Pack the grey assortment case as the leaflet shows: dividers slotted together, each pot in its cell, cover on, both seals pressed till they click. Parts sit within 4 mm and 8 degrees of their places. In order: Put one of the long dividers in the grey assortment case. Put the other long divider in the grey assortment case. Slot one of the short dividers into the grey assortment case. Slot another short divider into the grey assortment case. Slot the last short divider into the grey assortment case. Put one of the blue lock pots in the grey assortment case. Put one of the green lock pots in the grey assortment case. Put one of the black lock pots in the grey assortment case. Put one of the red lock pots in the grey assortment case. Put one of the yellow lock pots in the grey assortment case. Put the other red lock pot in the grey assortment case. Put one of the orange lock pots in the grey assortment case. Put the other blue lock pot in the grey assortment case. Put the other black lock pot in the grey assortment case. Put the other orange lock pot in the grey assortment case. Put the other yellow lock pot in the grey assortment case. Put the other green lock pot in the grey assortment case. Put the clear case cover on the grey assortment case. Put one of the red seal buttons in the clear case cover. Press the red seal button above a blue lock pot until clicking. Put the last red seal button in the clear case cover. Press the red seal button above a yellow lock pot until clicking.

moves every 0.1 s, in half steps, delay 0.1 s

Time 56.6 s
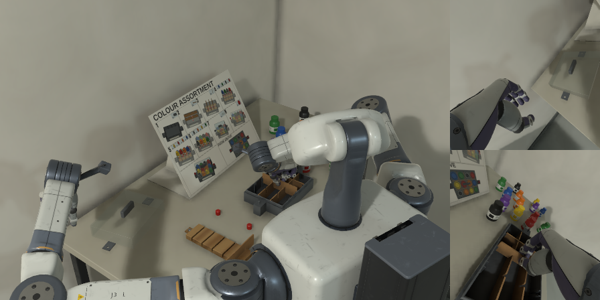C533 R538747586509599513560484578000t516541623i524552625m507552625r490540561l480539555e595674557 L395713506500600500554500416030t515476624i521431626m504431625r488430622l472428609e415680404

R500514500
R500514500
R500510500
R500510500
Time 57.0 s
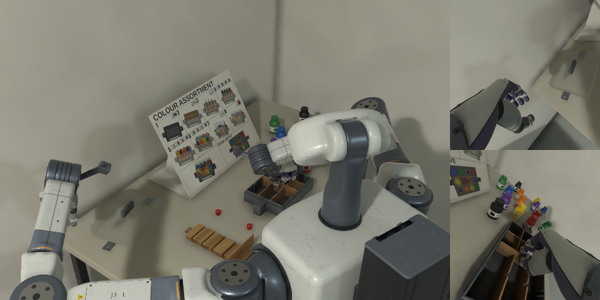C533 R538750586509599513560484578000t516540623i524552625m507552625r490540561l480539555e595675557 L395713506500600500554500416030t515476624i521431626m504431625r488430622l472428609e415680404

hold
hold
hold
Rt503528486i495484492m498486492l500499500
Rt501509497i499495498m499496498l500499500
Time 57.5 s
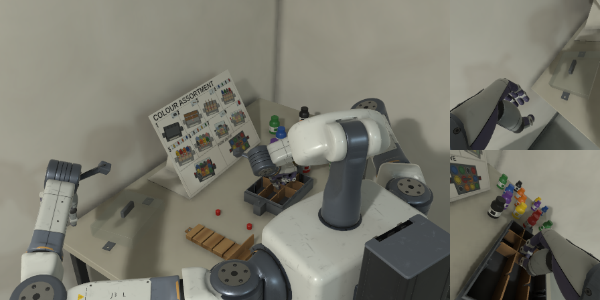C533 R538751586509599513560484578000t516540623i524552625m507552625r490540561l480538555e594675557 L395713506500600500554500416030t515476624i521431626m504431625r488430622l472428609e415680404

Rt500499500i499501500m500501500l500501500
Rt499497500i497504500m500504500l500501500
Rt499495500i498506500m500506500
Rt499487500i500514500m500514500r500500502l500500502
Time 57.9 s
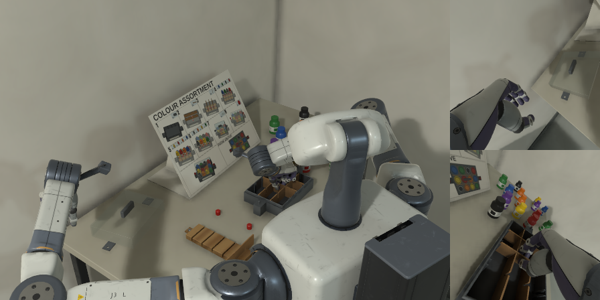C533 R538751586509599513560485578002t516537624i525554626m507555625r490540561l479539555e594675557 L395713506500600500554500416030t515476624i521431626m504431625r488430622l472428609e415680404

Rt499490500i499513499m500511500l500500503
Rt500494500i499507500r500500502
Rm500501500r500500502l500500503
Rr500500502
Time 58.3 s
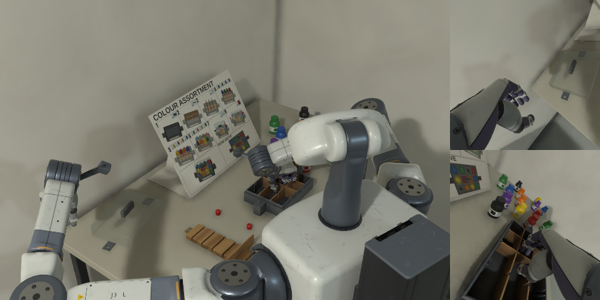C533 R538751586509599513560485578025t515527624i523567626m507567625r490540563l479539558e594675557 L395713506500600500554500416030t515476624i521431626m504431625r488430622l472428609e415680404

Rr500500502
Rr500500502
R500498500
R500488500
R500470500
R500442500e507468497
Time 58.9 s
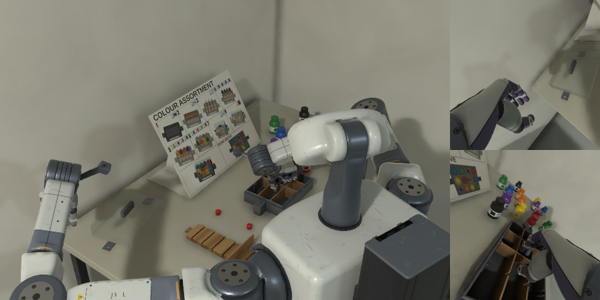C533 R538749586509599513560485578024t515527624i523566626m507566625r490540566l479539559e595674557 L395713506500600500554500416030t515476624i521431626m504431625r488430622l472428609e415680404

R500420498e515454495
R500404500e516450493
R500408500e514454493
R500430500e506460493
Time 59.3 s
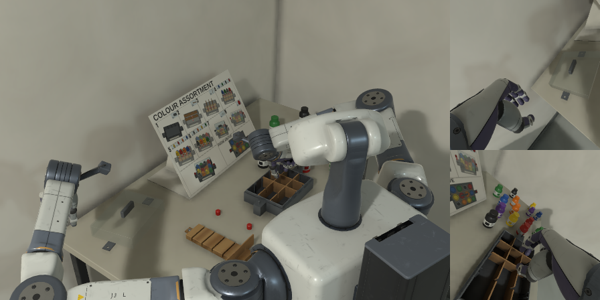C533 R538732586509599513560485578024t515527624i523566626m507566625r490540566l479539559e598666556 L395713506500600500554500416030t515476624i521431626m504431625r488430622l472428609e415680404

R500456500e501468494
R500480500
hold
hold
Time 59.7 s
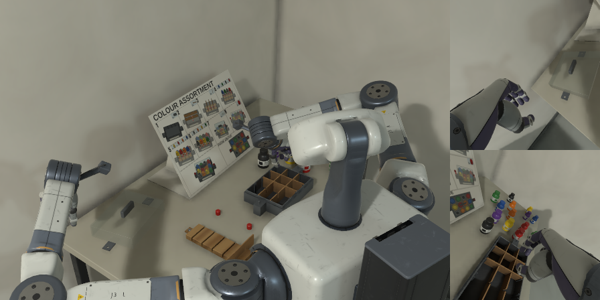C533 R538726585509599513560485578024t515527624i523566626m507566625r490540566l479539559e598662556 L395713506500600500554500416030t515476624i521431626m504431625r488430622l472428609e415679404

hold
B501496502
B505486507
B510473513
B514460519
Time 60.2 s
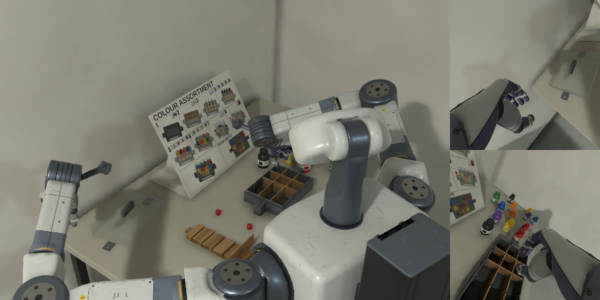C533 R537726587509599513559484579024t515527624i523566626m507566625r490540566l479539559e598662558 L396713506500600500556500417030t515476624i521431626m504431625r488430622l472428609e416679405

B516450524
B518442527
B518439529
B517439529
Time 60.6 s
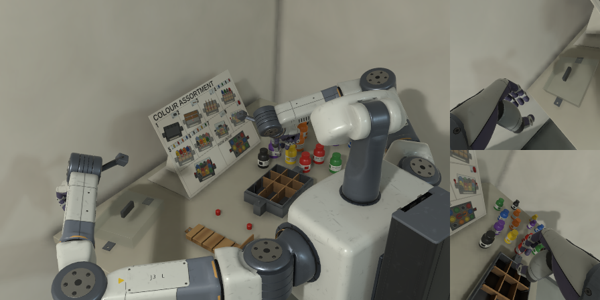C533 R541726604508599514554484583024t515527624i523566626m507566625r490540566l479539559e603662576 L405712513500600500561500421030t515476624i521431626m504431625r488430622l472428609e430680412

B514444527
B511452523
B508462518
B505474512
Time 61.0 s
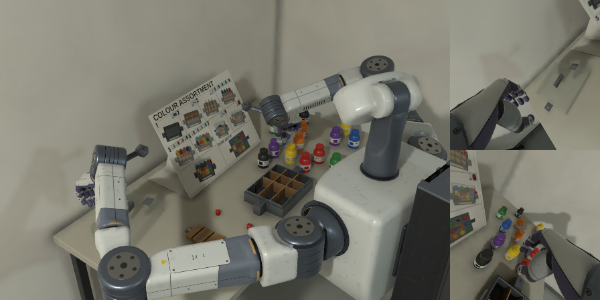C533 R544727621507599514547485587024t515527624i523566626m507566625r490540566l479539559e608662601 L416712520500600500567500426030t515476624i521431626m504431625r488430622l472428609e451679422

B502488505
hold
hold
hold
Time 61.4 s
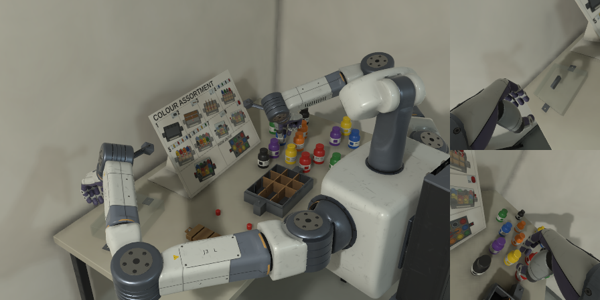C533 R544726623507599514546485587024t515527624i523566626m507566625r490540566l479539559e609662604 L417713520500600500568500427030t515476624i521431626m504431625r488430622l472428609e454679423

hold
hold
hold
hold
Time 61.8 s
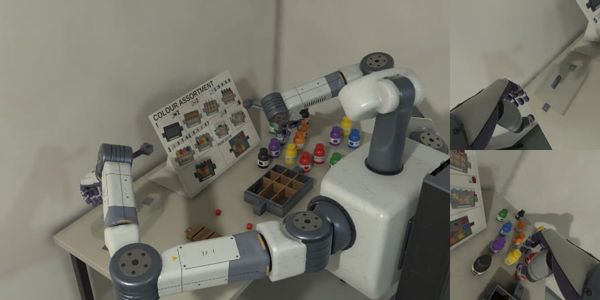C533 R544727623506599514546485587024t515527624i523566626m507566625r490540566l479539559e609662603 L417713520500600500568500427030t515476624i521431626m504431625r488430622l472428609e453679423

hold
hold
hold
R496502490500496500500
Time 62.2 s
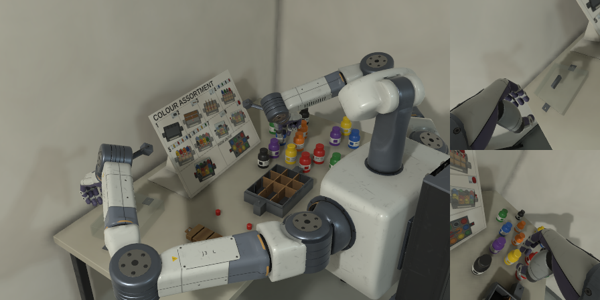C533 R544726623507599514546484587024t515527624i523566626m507566625r490540566l479539559e609662604 L417713520500600500568500427030t515476624i521431626m504431625r488430622l472428609e454679423

R491502475500490500500
R481504447500480500500
R474506427500472500500
R467508408498466499500e470494494
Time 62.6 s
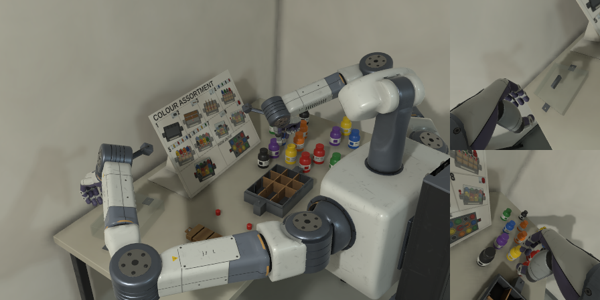C533 R542727616505599515539484591024t515527624i523566626m507566625r490540566l479539559e608662603 L417713520500600500568500427030t515476624i521431626m504431625r488430622l472428609e454679423

R462508398498462499500e461490490
R459508390498460499500e452484486
R459508390498460499500e442470478
R461508391498460499500e440472477
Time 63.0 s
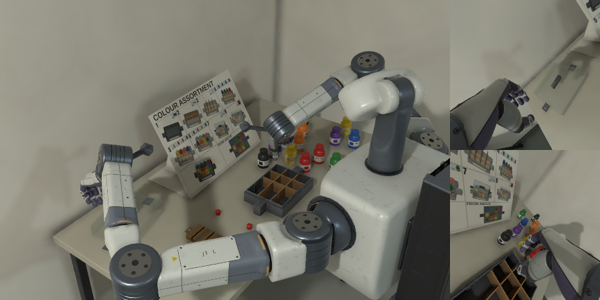C533 R535729597502599515515485598024t515527624i523566626m507566625r490540566l479539559e601660602 L417713520500600500568500427030t515476624i521431626m504431625r488430622l472428609e454680423

R462508393498460499500e438482477
R463510391498458499500e438496477
R460510393498458499500e435498473
R460510393498460499500e432502470
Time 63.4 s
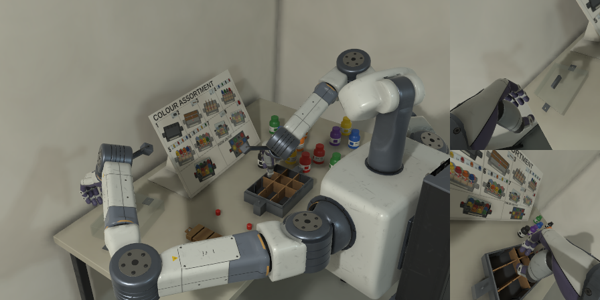C533 R527730577499599515488485598024t515527624i523566626m507566625r490540566l479539559e589656597 L417713520500600500568500427030t515476624i521431626m504431625r488430622l472428609e454679423

R460508393498460499500e430502465
R460508393498460499500e433500464
R462508393500458500500
R462508393499460502500
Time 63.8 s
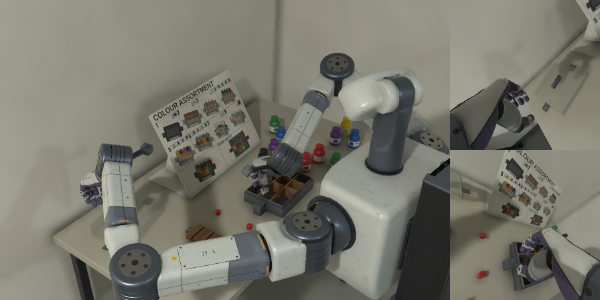C533 R519732556496599513463486592024t515527624i523566626m507566625r490540566l479539559e576656591 L417713520500600500568500427030t515476624i521431626m504431625r488430622l472428609e454679423

R460510393498460499500
R460510393498460499500
R460510393498458499500
R461510395497458501500e448540459
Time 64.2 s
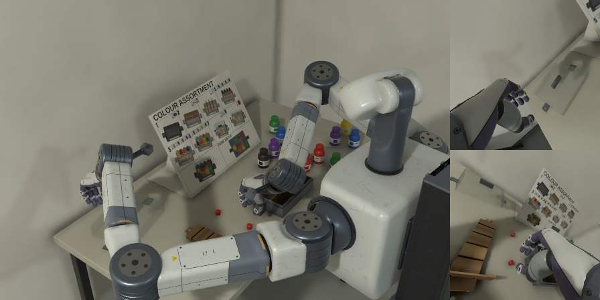C533 R512734535493599511440487579024t515527624i523566626m507566625r490540566l479539559e563658582 L417713520500600500568500427030t515476624i521431626m504431625r488430622l472428609e454679423

R463514400498460499500e454572470
R469532418498468499500e463598480
R479546441499478502500e474600485
R488548467499488502500e486584492
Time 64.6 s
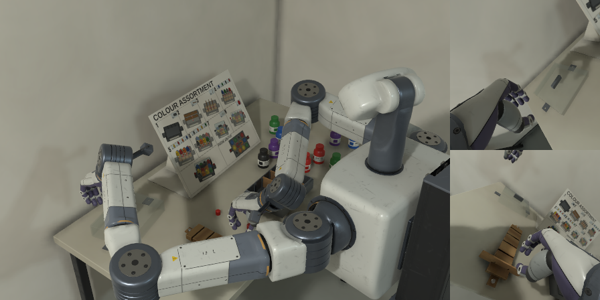C533 R505738518491599509423488562024t515527624i523566626m507566625r490540566l479539559e554670575 L417713520500600500568500427030t515476624i521431626m504431625r488430622l472428609e454679423

R495540485e496562498 Le498504499
R499524497e503542503
R499512502e505530504
Re507528505
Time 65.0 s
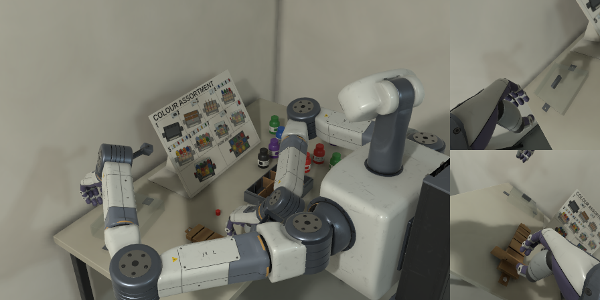C533 R504744515490599508421487559024t515527624i523566626m507566625r490540566l479539559e552683574 L417712520500600500568500427030t515476624i521431626m504431625r488430622l472428609e454680423

R502504501
hold
hold
hold
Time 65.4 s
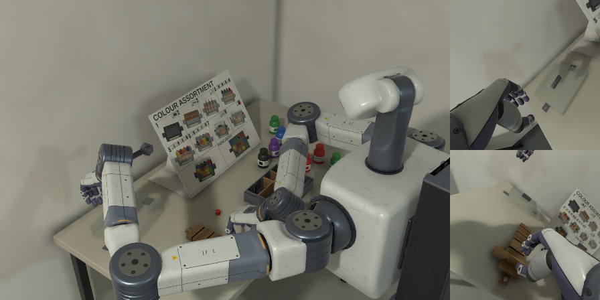C533 R504745515490599508421487560024t515527624i523566626m507566625r490540566l479539559e553686575 L417713520500600500568500427030t515476624i521431626m504431625r488430622l472428609e454679423

R501510498t500504500i500494499m500495500e502520501
R501522498i500494499e504536500
R501530498i500495500m500495500e506544500
R498528499t500503500i500497500m500495500e505536498
R501520498t500503500i500496500m500495500e504526500
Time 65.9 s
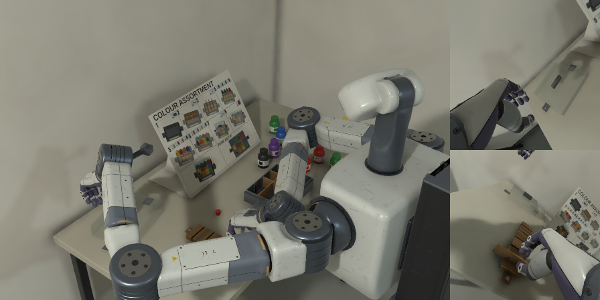C533 R504748515490599508421487560015t515531624i523561625m507562625r490540566l479539559e554691575 L417713520500600500568500427030t515476624i521431626m504431625r488430622l472428609e454679423

Rt500503500i500496500m500495500
Rt500503500i500496500m500495500
Rt500503500i500496500m500495500
Rt500504500i500495500m500495500
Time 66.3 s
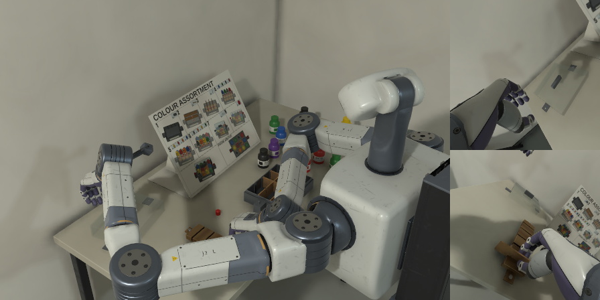C533 R504751514490599508421487560006t515534624i523556625m507555625r490540566l479539559e554695574 L417713520500600500568500427030t515476624i521431626m504431625r488430622l472428609e454679423

Ri500496500
Rt500504500i500496500m499500500
Rt500508497i499497498m499495497
R500500500t502523490i497489495m498487493r500501498l500501498
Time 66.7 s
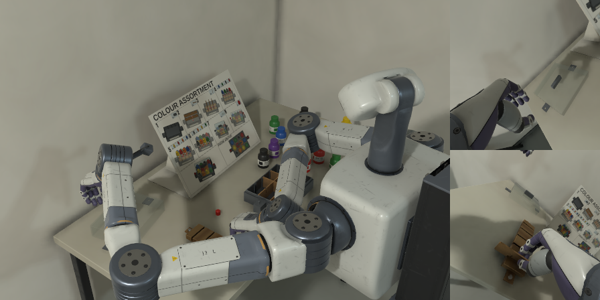C533 R504750514490599508421487560001t515537624i524552626m507552626r490540566l479539559e554695574 L417713520500600500568500427030t515476624i521431626m504431625r488430622l472428609e454679423

Rt505536480i495482490m498480488r500500497l501500497
Rt506538477i495481490m499480487l501501497
Rm501480487l501499497
Ri494481490
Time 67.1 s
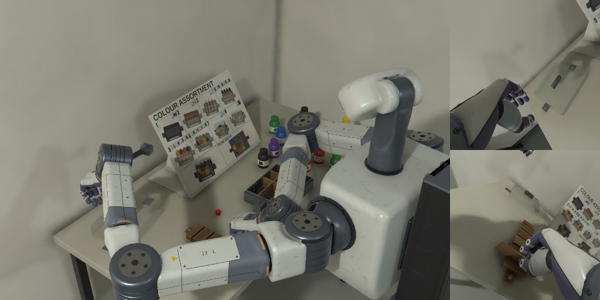C533 R504750514490599508421487560000t515539623i524551625m505551625r490540563l479539557e554695574 L417713520500600500568500427030t515476624i521431626m504431625r488430622l472428609e454679423

hold
hold
hold
hold
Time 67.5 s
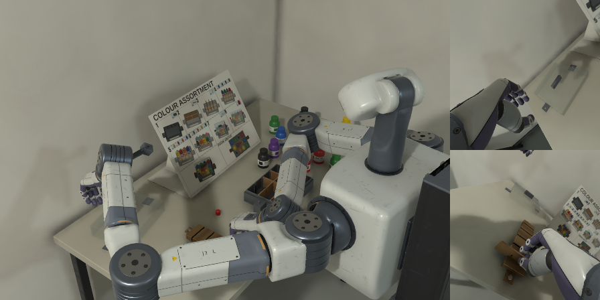C533 R504750514490599508421487560000t516540623i524551625m506551625r490540563l479538555e554695574 L417713520500600500568500427030t515476624i521431626m504431625r488430622l472428609e454679423

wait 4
R500488500e503504503
R500476500e505508504
R500458500e507512505
R502450501500498500500e508514506
R504436512500490500500
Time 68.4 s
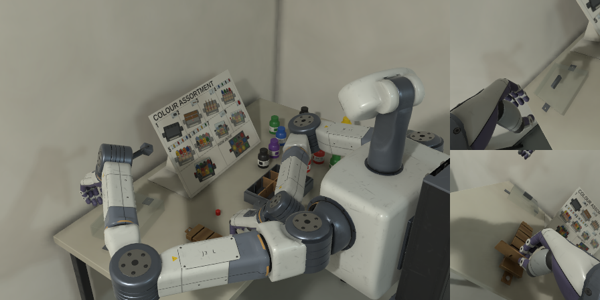C533 R504746514490599508421487560000t516540623i524551625m506551625r490540563l479538555e555696575 L417713520500600500568500427030t515476624i521431626m504431625r488430622l472428609e454679423

R507434531500480500500
R512450559500464500500
R518478581498448499500e619478604
R523494596498438499500e654486609
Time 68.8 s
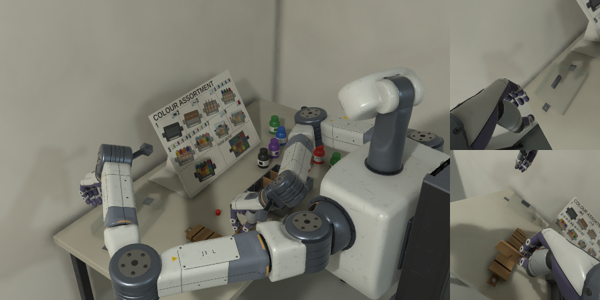C533 R505735519489599507414487550000t516540623i524551625m506551625r490540563l479538555e561692582 L417713520500600500568500427030t515476624i521431626m504431625r488430622l472428609e454679423

R526500599500434500500
R529500597500434500500
R531502593500434500500
R534500590498436499500
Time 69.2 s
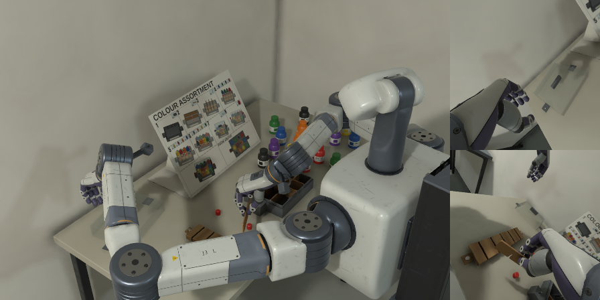C533 R510735537488599502401488511000t516540623i524551625m506551625r490540563l479538555e591689601 L417713520500600500568500427030t515476624i521431626m504431625r488430622l472428609e454679423

R536500586498438499500
R536500580500442500500
R536500575499444502500
R537500572499446502500
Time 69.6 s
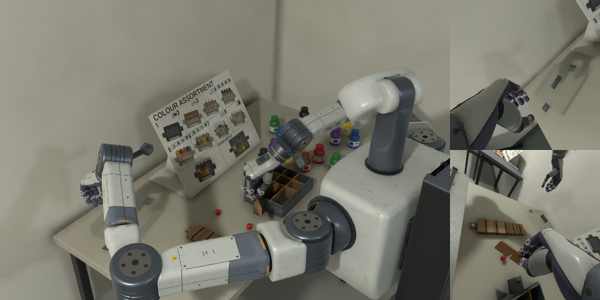C533 R517735553489599497405488471000t516540623i524551625m506551625r490540563l479538555e615682606 L417713520500600500568500427030t515476624i521431626m504431625r488430622l472428609e454679423

R542500571500446500500e555526497
R546500571500444500500e541540495
R549500570498442499500
R543502563498446499500
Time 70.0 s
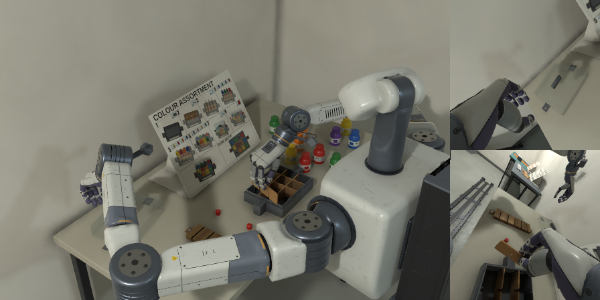C533 R525735567490599493421488440000t516540623i524551625m506551625r490540563l479538555e626685605 L417713520500600500568500427030t515476624i521431626m504431625r488430622l472428609e454679423

R529506545500460500500
R516512524500476500500
R508514508
R502512501
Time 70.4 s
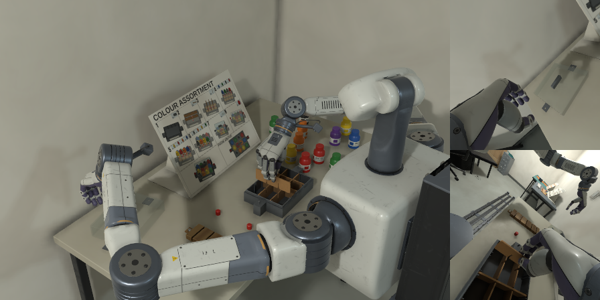C533 R531736577492599489440487421000t516540623i524551625m506551625r490540563l479538555e628689605 L417713520500600500568500427030t515476624i521431626m504431625r488430622l472428609e454679423

hold
R500504500
hold
hold
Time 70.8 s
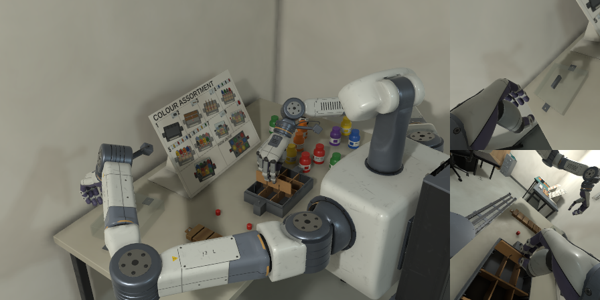C533 R531737577492599490441487421000t516540623i524551625m506551625r490540563l479538555e628689605 L417713520500600500568500427030t515476624i521431626m504431625r488430622l472428609e454679423

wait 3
R500500500502500501500
R498502499503498503500
R498504499505496509500
R498508499508494512500
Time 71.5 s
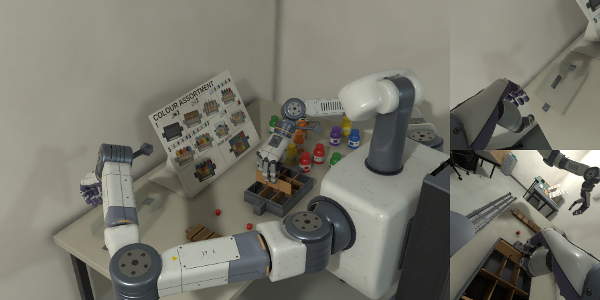C533 R531737577491599491441487420000t516540623i524551625m506551625r490540563l479538555e628689605 L417713520500600500568500427030t515476624i521431626m504431625r488430622l472428609e454679423

R500508500507496514500
R500508500505498509500
R499508502
R499510502
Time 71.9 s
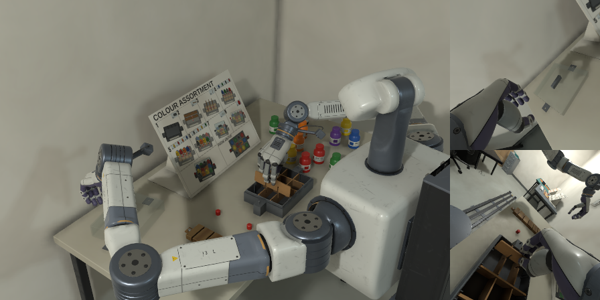C533 R531739577484599495444487418000t516540623i524551625m506551625r490540563l479538555e630691605 L417713520500600500568500427030t515476624i521431626m504431625r488430622l472428609e454679423

R500510500
R503510497
R503508497498500499500
R503508499495500496500
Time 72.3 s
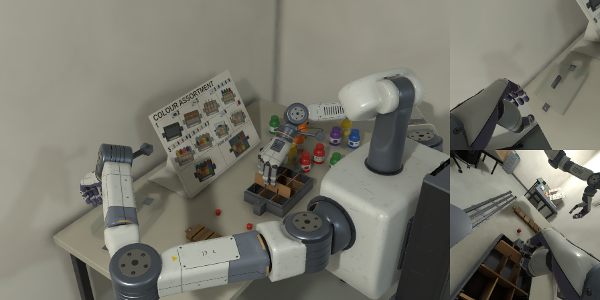C533 R531741577484599495444487418000t516540623i524551625m506551625r490540563l479538555e630691604 L417713520500600500568500427030t515476624i521431626m504431625r488430622l472428609e454679423

R499510502492500492500
R497512503493498491500
R497514501493498491500
R497514501496500494500e484496502
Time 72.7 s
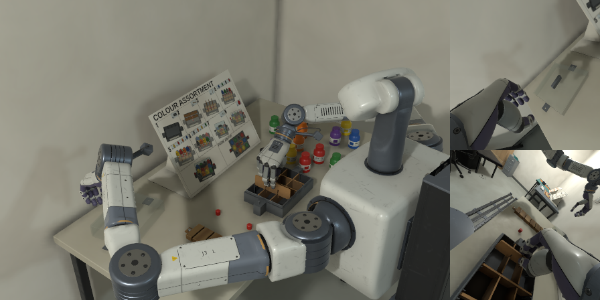C533 R531743577489599490444486418000t516540623i524552625m506551625r490540563l479538555e628692604 L417713520500600500568500427030t515476624i521431626m504431625r488430622l472428609e454679423

R499514502e491500501
R499514502e496500500
R500514500
R500514500
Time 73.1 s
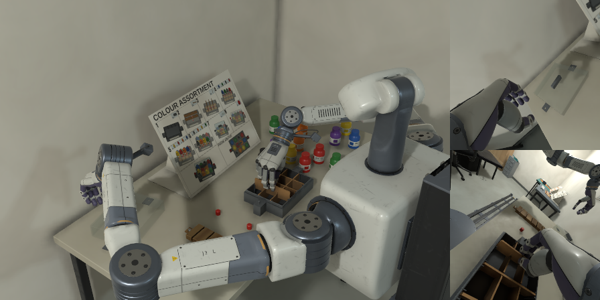C533 R530746577491599489443486419000t516540623i524552625m506551625r490540563l479538555e626693605 L417713520500600500568500427030t515476624i521431626m504431625r488430622l472428609e454679423

R500512500
R500512500
R500514500
R500514500
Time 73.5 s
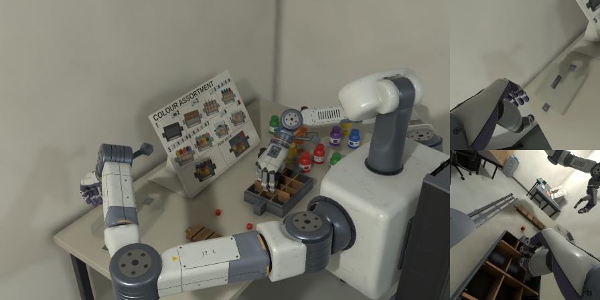C533 R530748577491599489443486419000t516540623i524552625m506551625r490540563l479538555e626694604 L417713520500600500568500427030t515476624i521431626m504431625r488430622l472428609e454679423

R500514500
R500512500
R500510500
R500506500
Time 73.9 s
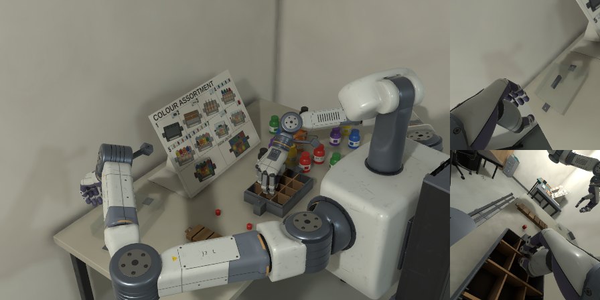C533 R530750577491599489443486419000t516540623i524552625m506551625r490540563l479538555e626695604 L417713520500600500568500427030t515476624i521431626m504431625r488430622l472428609e454679423

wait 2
Rt504533481i495482491m498482489
Rt502516493i498492496m499491495
Rt500499500i500501500m500501500
Rt500498500i501503500m500503500
Rt500496500i500504500m500504500
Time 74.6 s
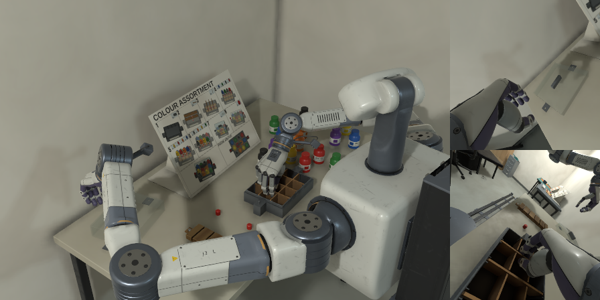C533 R530751577491599489443486419000t516538623i524553625m506552625r490540563l479538555e626695604 L417713520500600500568500427030t515476624i521431626m504431625r488430622l472428609e454679423

Rt500488500i502515500m500515499r500500501l500500501
Rt499477501i500520500m500523500r500500502l500500503
Rt499484501i499517500m500518500
Rr500500502l500501503
